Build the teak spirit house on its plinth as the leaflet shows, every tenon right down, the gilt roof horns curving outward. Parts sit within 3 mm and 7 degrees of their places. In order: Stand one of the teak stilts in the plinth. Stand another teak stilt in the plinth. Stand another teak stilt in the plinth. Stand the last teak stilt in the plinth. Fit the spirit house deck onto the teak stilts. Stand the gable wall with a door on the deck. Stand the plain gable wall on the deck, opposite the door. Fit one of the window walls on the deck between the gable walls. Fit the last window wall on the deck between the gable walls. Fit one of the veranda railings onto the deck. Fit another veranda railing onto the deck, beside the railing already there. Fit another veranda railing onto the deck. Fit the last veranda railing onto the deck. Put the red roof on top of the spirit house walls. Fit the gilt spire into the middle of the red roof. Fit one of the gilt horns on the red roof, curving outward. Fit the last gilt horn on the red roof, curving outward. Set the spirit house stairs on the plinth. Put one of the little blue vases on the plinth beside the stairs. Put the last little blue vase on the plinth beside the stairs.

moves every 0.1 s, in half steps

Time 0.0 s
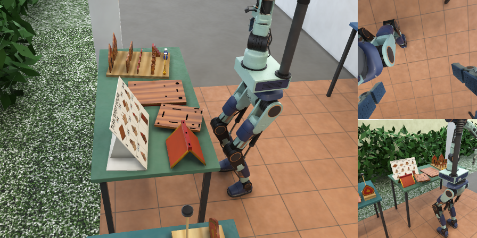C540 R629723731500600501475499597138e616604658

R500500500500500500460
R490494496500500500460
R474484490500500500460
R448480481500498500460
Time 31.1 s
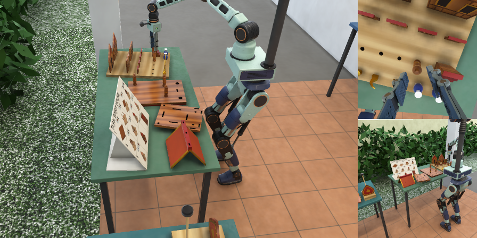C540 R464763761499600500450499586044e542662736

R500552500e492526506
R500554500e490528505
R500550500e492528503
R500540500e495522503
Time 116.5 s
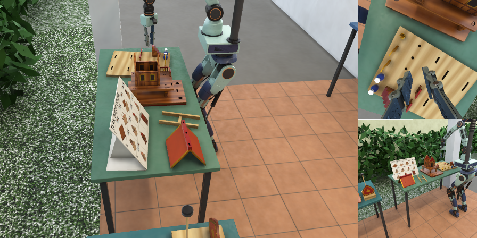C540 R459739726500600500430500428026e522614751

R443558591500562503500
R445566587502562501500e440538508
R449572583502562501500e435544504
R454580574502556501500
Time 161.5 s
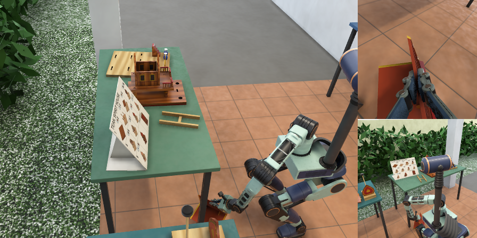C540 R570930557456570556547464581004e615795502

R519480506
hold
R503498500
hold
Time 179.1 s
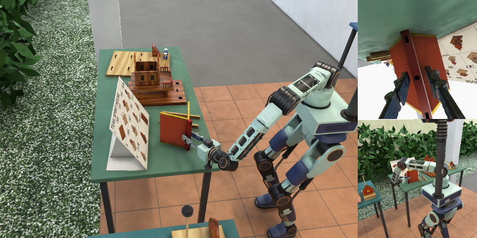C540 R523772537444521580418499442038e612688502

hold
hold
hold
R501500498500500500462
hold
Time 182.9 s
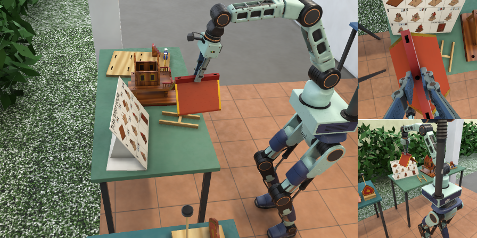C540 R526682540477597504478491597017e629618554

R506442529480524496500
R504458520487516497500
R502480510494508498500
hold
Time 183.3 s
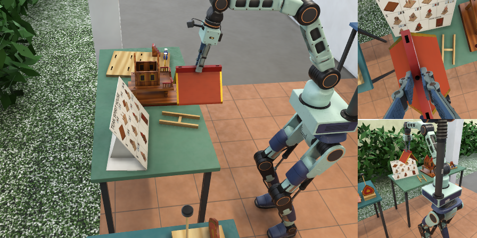C540 R527675543480598497488500599017e628618557

hold
hold
hold
B500499500
B501496500
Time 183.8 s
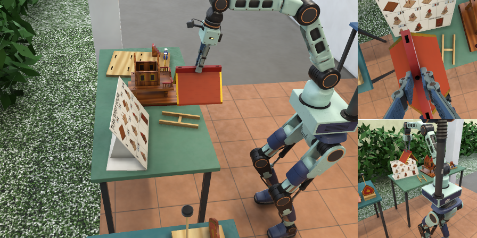C540 R527676543480598498488500599017e628618557

B503493500
B504491500
B504489500
B505486500
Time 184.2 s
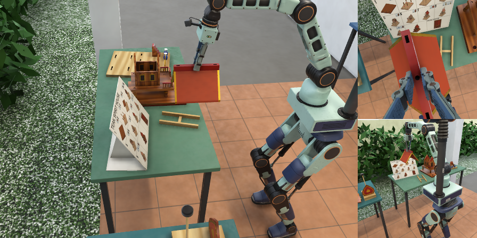C540 R525676547480598498488500599017e626618561

B506483500
B507480500
B507478500
B508476500
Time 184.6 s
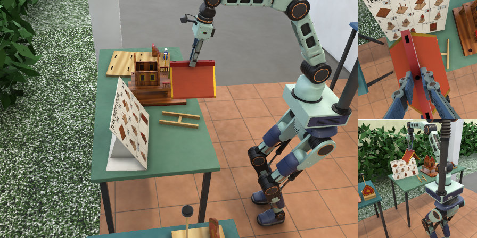C540 R520676556480598498488500599017e622618569

B509474500
R500498500 B510472500
B511470500
B511469501
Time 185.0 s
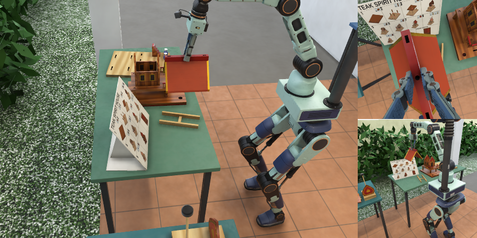C540 R514675568480598498488500599017e615618580

B512468501
B512466500
B513464500
B513464500
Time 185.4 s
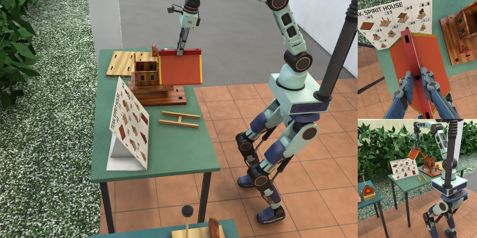C540 R506675582480598498488500599017e608618594

B513463500
B514462500
B514462500
B514460500
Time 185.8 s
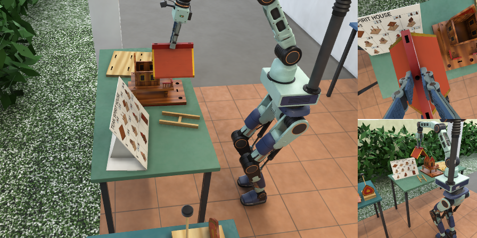C540 R498675595480598498488500599017e599618610

B514460500
B514461500
B514461500
B513462501
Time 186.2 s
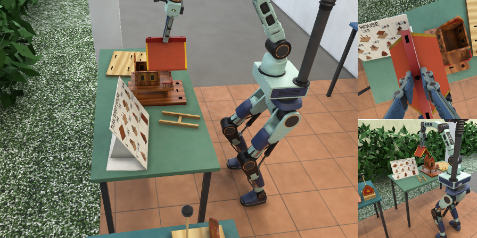C540 R489675614480598498488500599017e590618626

B513462501
B513463500
B513463500
B513464500
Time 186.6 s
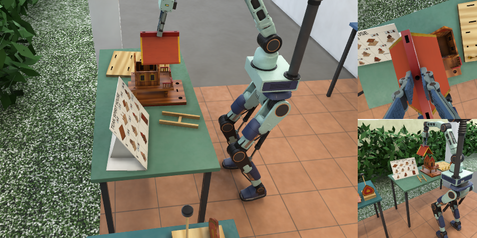C540 R480675629480598498488500599017e582618642

B512466500
B512468500
B511469500
B511471500
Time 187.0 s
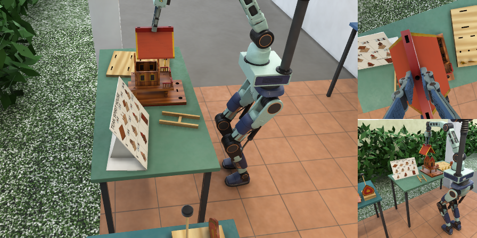C540 R473676642480598498488500599017e574618655

B510473500
B509474500
B508477500
B507479500
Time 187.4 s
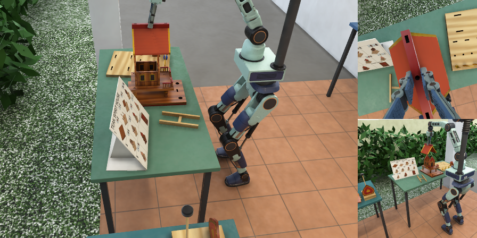C540 R467675652480598497488500599017e568618666

B506482500
B506484500
B505486500
B504488501
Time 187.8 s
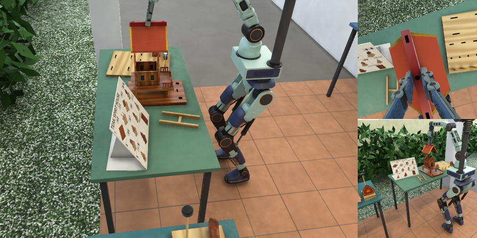C540 R464676659480598498488500599017e565618673

B503491501
B502494500
hold
hold
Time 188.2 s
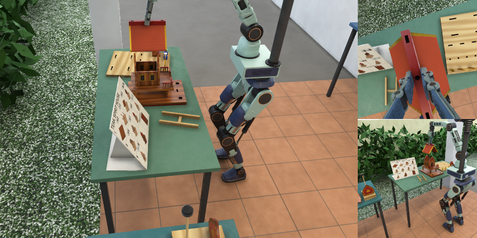C540 R463675661480598497488500599017e563618675

hold
hold
hold
R496518499
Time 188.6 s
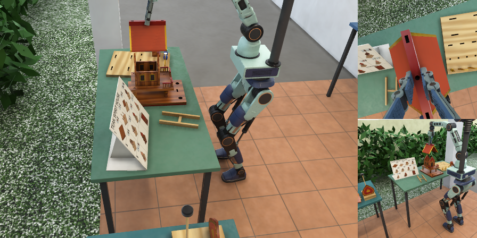C540 R463675660480598498488500599017e564618675

R491540498
R490562496
R490578496
R491580498502500501500
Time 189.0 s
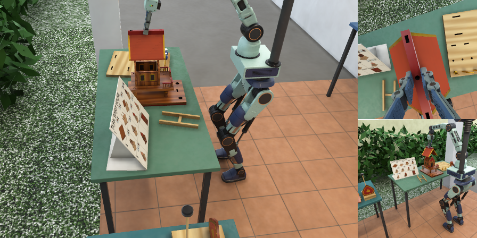C540 R460691660479598498488500599017e562619675

R494572498
R500564500
R502554501
R502546501
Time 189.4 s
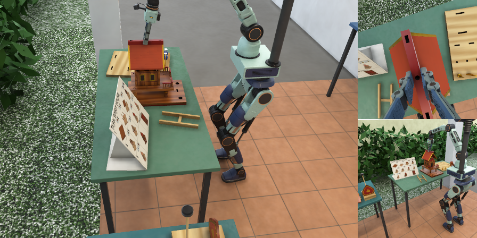C540 R460705660479598498488499599017e560620674

R500536500
R500518500
R502504501
hold
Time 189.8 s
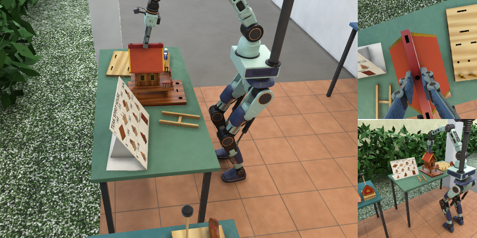C540 R460709660479598498488499599017e559621674

hold
hold
R501502498
R501508498
R501510498
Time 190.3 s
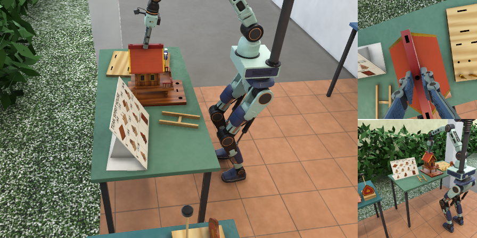C540 R460710660479598498488499599017e559621674

R500510500
R500510500
R502510501
R502508501
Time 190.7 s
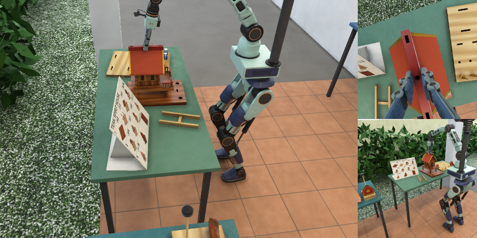C540 R460712660479598498488499599017e559621674

R500508500
R500510500
R500510500
R500508500
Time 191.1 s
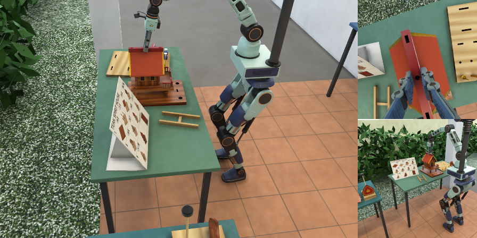C540 R460715660479598498488499599017e558622673

R500510500
R500510500
R503510500
R503510500
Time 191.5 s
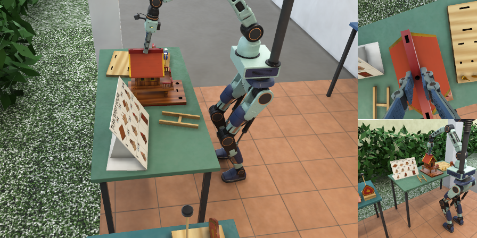C540 R460717660479598498488499599017e558622673

R501508498
hold
hold
R500500500
R500494500
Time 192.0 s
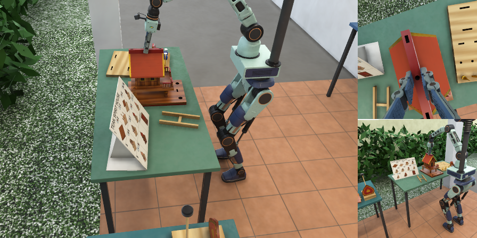C540 R460717660479598498488499599017e558622673

R502492501
R504494501
R504500501
R502504501
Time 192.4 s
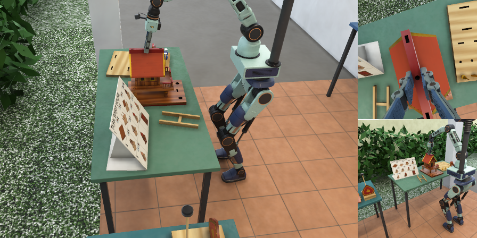C540 R461716660479598498488499599017e558622674

hold
R500502500
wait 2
R500502500500500500522
hold
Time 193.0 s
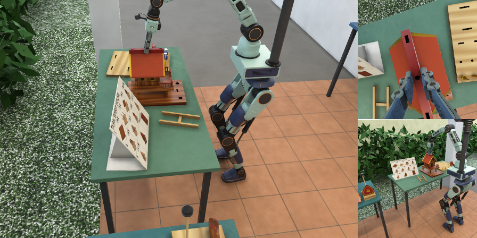C540 R461717660479598498488499599018e558622674

hold
hold
hold
hold
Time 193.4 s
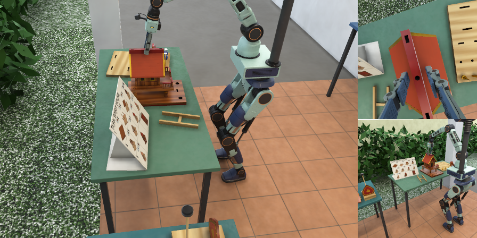C540 R461717660479598498488499599039e558622674

R500492500
R500480500
R500458500
R500432500
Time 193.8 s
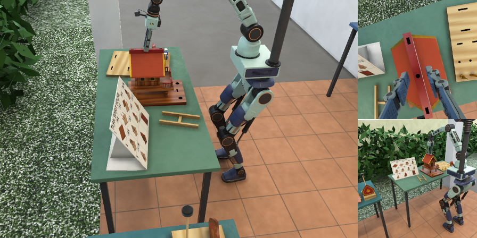C540 R461710660479598498488499599039e559621674

R507420517
R517426547
R529460576
R541510595
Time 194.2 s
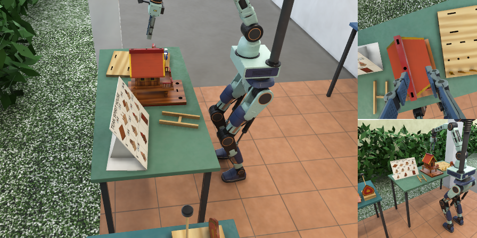C540 R464698669479598498488499599039e566616678

R546552596
R545574591
R544586584
R539592577500502497500
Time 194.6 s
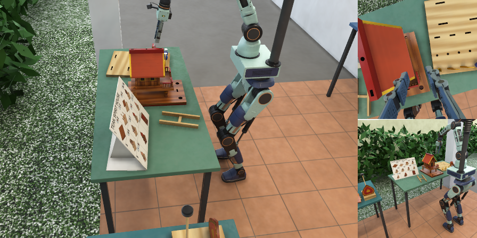C540 R475715692479598498488500599039e571613685

R536600571501506490500
R531604567502508486500
R527610563502510483500
R524610558502510480500
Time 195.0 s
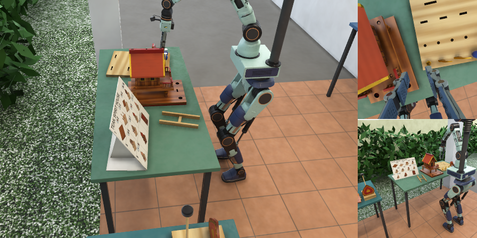C540 R482739706490599499494500600039e562619690

R519612551502510483500
R511610542501508487500
R506596529501506490500
R501570514
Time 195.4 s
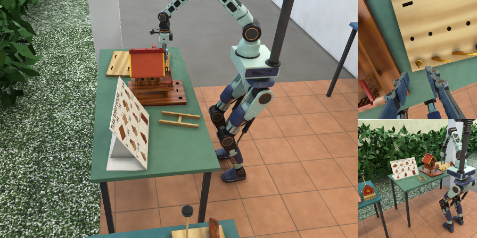C540 R484762715500600500499500600039e547631695

R500544503
R500516500
hold
hold
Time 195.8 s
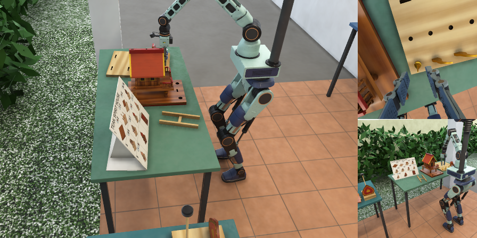C540 R484765715499600500500500600039e544634695

hold
R499514502
R499532502
R499546502
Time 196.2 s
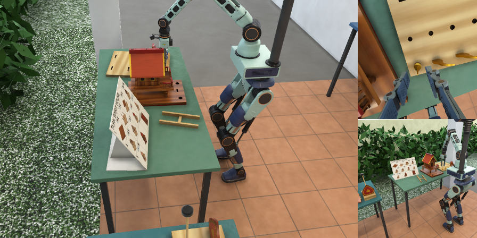C540 R484770715500600500500500600039e543636696

R500554500
R500556500
R500550500
R502540501
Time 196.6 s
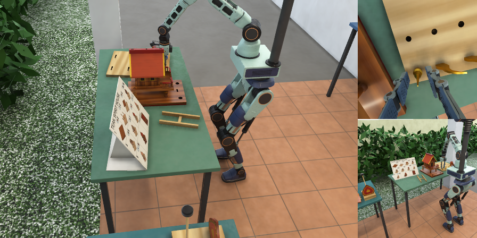C540 R484782715500600500499500600039e538643697

R502532501
R500518500
hold
hold
hold
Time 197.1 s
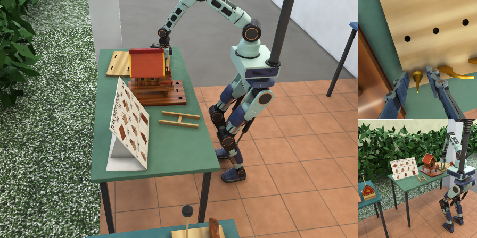C540 R484785715499600500500500600039e536646698

R500500500500500500460
hold
hold
hold
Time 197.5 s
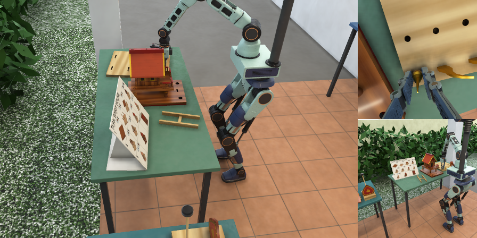C540 R484785715499600500500500600022e536646698

hold
hold
R500498500
R500488500
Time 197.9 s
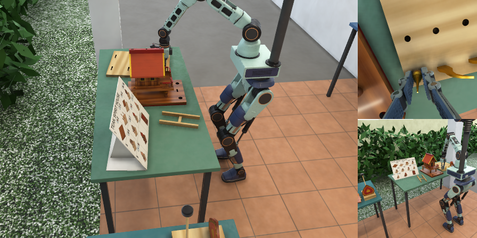C540 R484785715499600500500500600020e536646698

R500474500
R500454500
R498436496
R493412486
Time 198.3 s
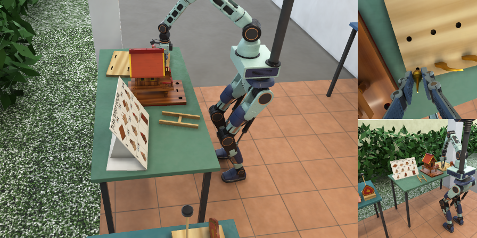C540 R484775715499600500500500600020e540640697

R489390477500498500500
R485380466500496500500
R482380454500494497500
R477384445500494497500
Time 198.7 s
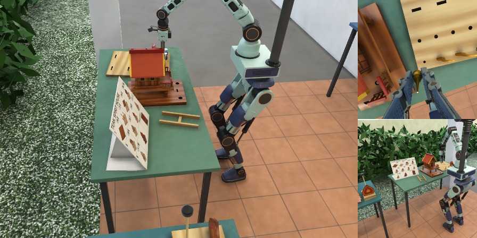C540 R480750708499600500497500600020e550628691

R473388439498496499500
R470392434500496500500
R467396431500494500500
R465400424498494499500
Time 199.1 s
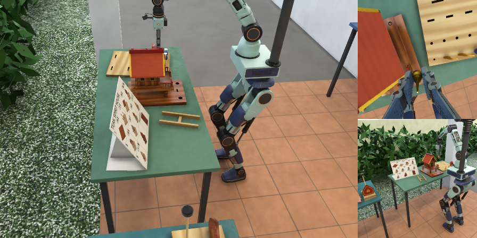C540 R475728695499600500494500600020e556622684

R464402417498494499500
R460410412500494500500
R459422408500496500500
R456442402500496500500
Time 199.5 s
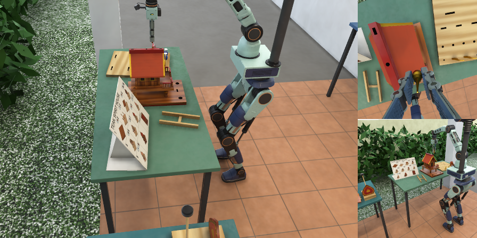C540 R466705674499600500489500599020e554624678

R457470404
R470510434500498500500
R484536467
R494528489
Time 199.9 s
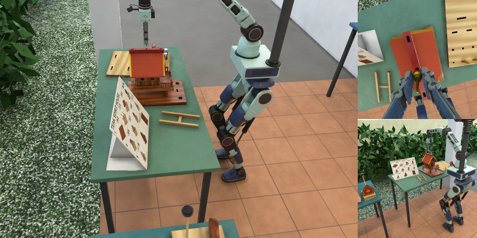C540 R460704660500600501488499599020e547631672

R500510497
R500502500
hold
hold
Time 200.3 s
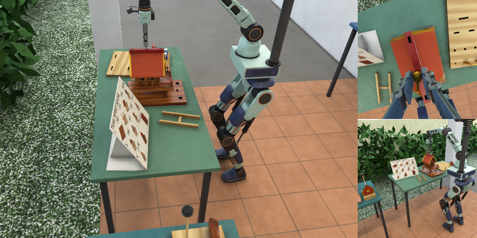C540 R460706659499600500488500599020e547631672

hold
R502502501
R503506503498500499500
R503510503
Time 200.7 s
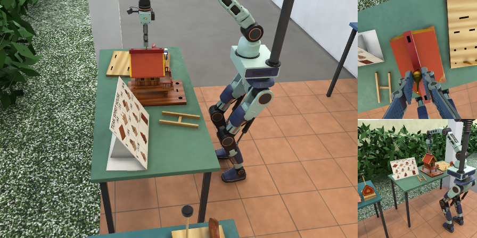C540 R460706660500600500488500599020e547631672

R502512501
R500512500
R500510500
R500512500
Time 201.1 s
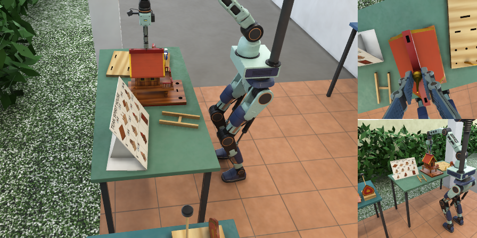C540 R460709660500600499488501599020e547631672

R500512500
R500510500
R500510500
R500508500
